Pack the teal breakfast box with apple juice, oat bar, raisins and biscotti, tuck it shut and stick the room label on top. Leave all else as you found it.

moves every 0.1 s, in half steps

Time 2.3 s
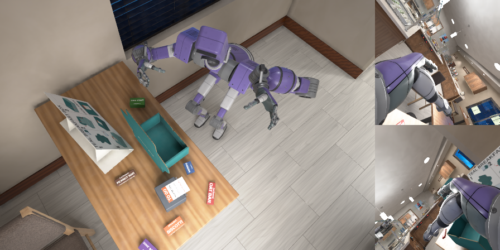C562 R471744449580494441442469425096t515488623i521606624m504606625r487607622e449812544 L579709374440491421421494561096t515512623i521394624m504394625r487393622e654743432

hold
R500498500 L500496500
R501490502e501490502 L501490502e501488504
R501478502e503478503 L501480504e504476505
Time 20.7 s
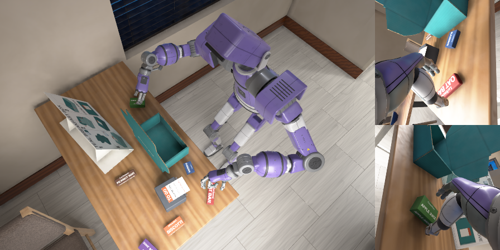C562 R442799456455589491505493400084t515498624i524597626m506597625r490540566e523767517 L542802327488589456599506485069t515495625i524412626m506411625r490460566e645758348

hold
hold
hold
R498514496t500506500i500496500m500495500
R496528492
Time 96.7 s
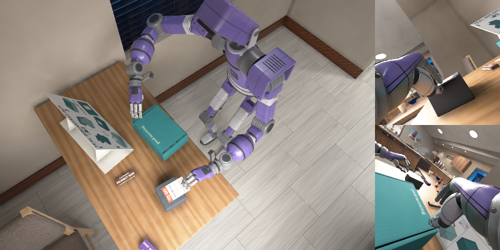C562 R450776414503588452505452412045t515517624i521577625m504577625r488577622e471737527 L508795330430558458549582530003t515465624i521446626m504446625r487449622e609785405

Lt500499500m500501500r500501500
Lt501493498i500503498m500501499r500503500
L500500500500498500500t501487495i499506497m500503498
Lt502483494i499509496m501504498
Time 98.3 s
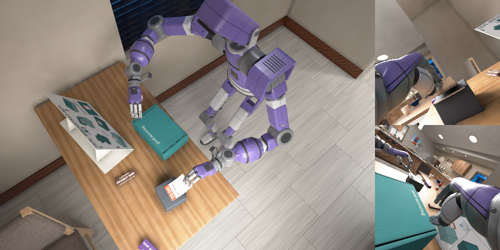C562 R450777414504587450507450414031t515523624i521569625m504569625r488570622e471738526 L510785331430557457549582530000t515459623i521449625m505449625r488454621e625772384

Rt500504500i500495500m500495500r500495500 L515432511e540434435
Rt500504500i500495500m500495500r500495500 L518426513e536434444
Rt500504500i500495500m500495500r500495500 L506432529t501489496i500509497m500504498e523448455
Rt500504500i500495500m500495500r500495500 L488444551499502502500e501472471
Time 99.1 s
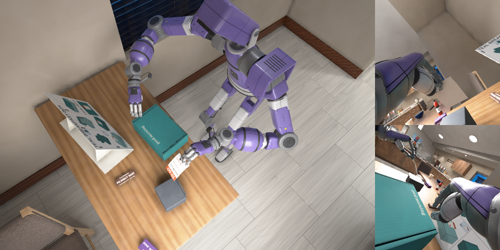C562 R450777414504587451507450413009t516533624i521557626m504557625r488557622e471739526 L504765351427547449541588523000t516460623i522449625m505449625r488455620e625770380

Rt499505500i500495500m500495500r500495500 L445494599471488526500e427578603
Rt499505500i500494500m500495500r500495500 L444494603471488526500e424558586
Rt500505500 L444490600481492516500e428542574
Rt500505500 L445488601499494502500e431534583
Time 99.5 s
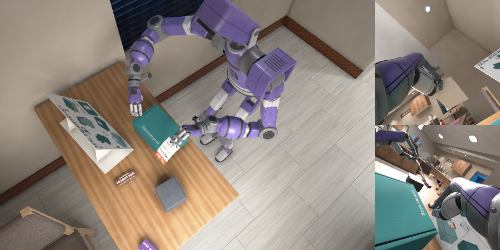C562 R449777414504587451507450413000t515539625i521552626m504551625r488552622e471738526 L493762371426524437525597509000t516460623i522449625m505449625r488455620e610783398

Rt500504499i500497499m500498500 L445484599515496489500e431526581
Rt501508497i499495498m500497499 L447484595526496482500e425514554
Rt501511496i499493497m500497498 L445486596534496478500e410506535
Rt501505498i500497498m500499499 L445492596540496472500e397498536
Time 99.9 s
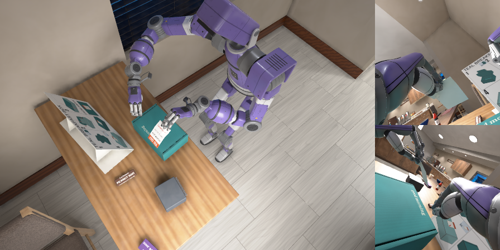C562 R450777414504587451507450413000t515542624i521551626m504549625r488551622e471738526 L482760391432542439534591525000t516460623i522449625m505449625r488455620e593787411

Rt501504499i500497499 L446504587532500476500e409492542
L452522569515502486500e436490523
R500500500 L465540544e466494500
L484550518e494498491
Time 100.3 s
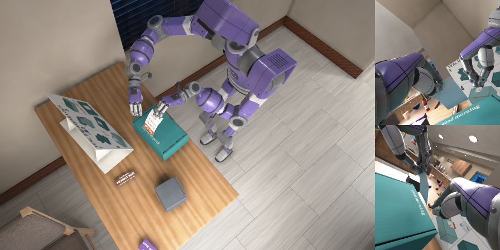C562 R449777414504587451507450413000t515542624i521551626m504550625r488551622e471738526 L473764406438557446543582538000t516460623i522449625m505449625r488455620e579785416

L500554507e514502495
L510548510e520504500
L517538515
L519534519
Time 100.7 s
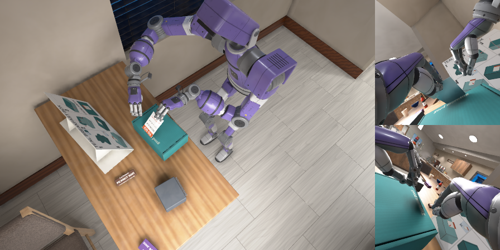C562 R449777414504587451507450413000t515542624i521551626m504550625r488551622e471739526 L474774409438557446543582537000t516460623i522449625m505449625r488455620e583786416

L518534516
Rt501503499i500497499 L517534515
L517536515i498509496m500505497
L513538512
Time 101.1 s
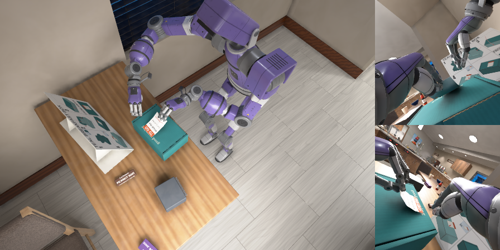C562 R449777414504587450507450413000t515541624i522551626m504550625r488551622e471738526 L477781412438557446543582537000t515460623i522449625m504449625r488455620e587787417

L510538510
L508534509
L505524506
Rt501504499 L502514501
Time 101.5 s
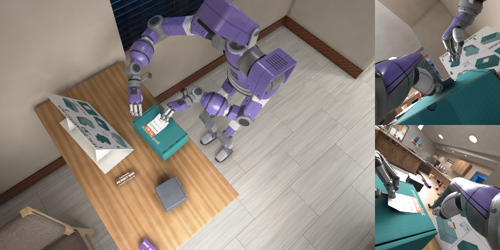C562 R449777414504587451507450413000t515541624i522551626m504550625r488551622e471738526 L479787414438557446543582537000t515461623i520450625m504449624r488452621e589787417

hold
Li500508496m500503498r501504498
Ri499496499
R509504494
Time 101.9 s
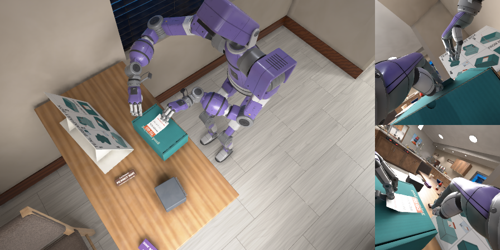C562 R449777414504587450507450414000t515542624i522551626m504550625r488551622e471738526 L479788414438557446543582537000t515461624i521450625m504449624r488452621e589787417

R524510488
R546518474t501503499i500497499
R565524466t500502499i500498499
R573530462498498499500e493502480
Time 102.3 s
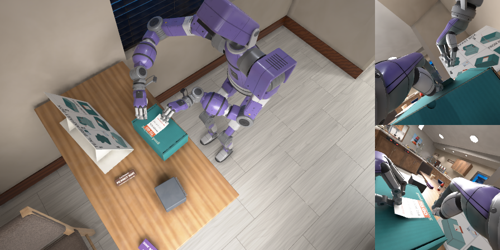C562 R458780410504587451507450413000t515541624i521550626m504550625r488551622e471739524 L479788414438557446543582537000t515461624i521450625m504449624r488453621e589787417

R561530468e493502480
R539534481
R520538490 Lt500487495i499507497m500502499
R507538498
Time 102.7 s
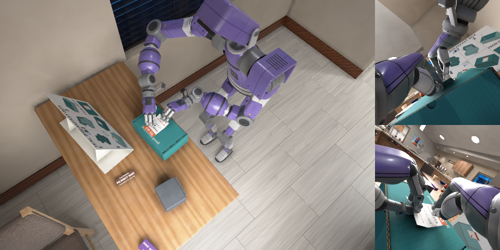C562 R467787405504586450508450414000t514540624i521549625m504549625r488551622e470741521 L479788414438557446543582537000t515461624i521450625m504449624r488453621e589787417

R501532498
R502526501t501506498i500499499
Rt502511495i500494497m500497498
Rt502513494i499492496m501495498 Lr501505497
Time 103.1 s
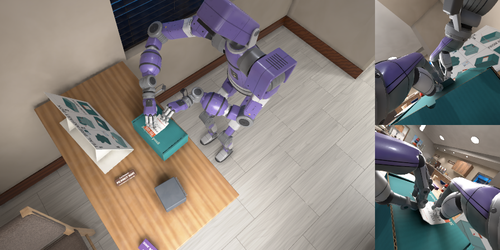C562 R467790405504586449508449414000t514544623i522550625m504550625r488551622e471744521 L479788414438557446543582537000t515461623i521450625m504449624r488453621e589787417

hold
Rt502511495i499493497 Lt500488496m500502500
Rt502510495i500494497m500495498 L500498500t500494498i500503499m500501500r501502499
Ri500494497 L500494500t500501500i500499500m500500499r500500501
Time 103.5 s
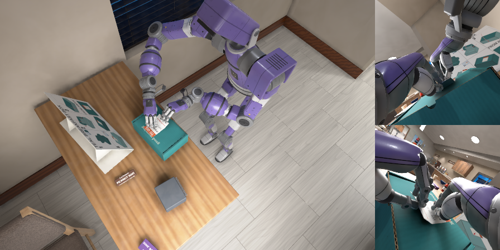C562 R467790405504586449508449414000t513545621i523548625m504550625r488551622e471744521 L479788414438557446543582537000t515461624i521449625m504449625r488452621e589787417

Ri499495497m500496497 L500490500m500499499r500499500
Rt501509496i499496498m500496498 L502490501t500502500i500498500m500498500r500498500
Rt502509496i498496498 L503490502t500501500i500497500m500497501r500497500
Rt502506498i498495498r500496500 L504490505t500502499i500496500m500496500r500496500
